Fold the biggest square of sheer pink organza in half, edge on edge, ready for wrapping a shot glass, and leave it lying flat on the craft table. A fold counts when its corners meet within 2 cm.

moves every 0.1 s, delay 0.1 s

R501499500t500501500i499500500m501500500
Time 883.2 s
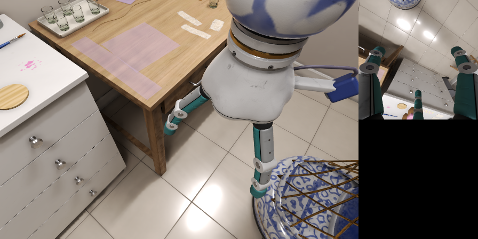C556 R519567289500600500439500421142t500418647i571541647m429541647e566497334

R497501506500501500500t500512500i490494500m510494500
R491505517500503501500
R483510532501505501500t500511500i491495500m509495500
R477514546501507502500t500507499i491495499m509495499
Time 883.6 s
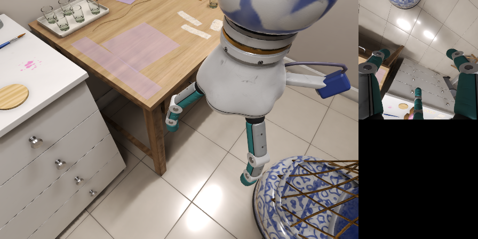C556 R516568294500600500436500423124t500430647i561535647m439535647e565497338

R474516555501509502500t500506500i491495500m509495500
R474517559501510502500t500505500i491495500m509495500
R476516560501510502500t500506500i490494500m510494500
R477516560501509502500t500507500i490494500m510494500
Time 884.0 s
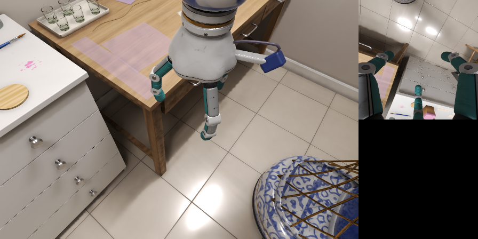C556 R506574314498600502428500430104t500437647i551529647m449529647e562500350

R479516561501509503500t500508500i490494500m510494500
R481517562501509503500t500508500i490494500m510494500
R483517563501510502500t500508500i491495500m509495500
R485517564501510502500t500508500i496498500m504498500
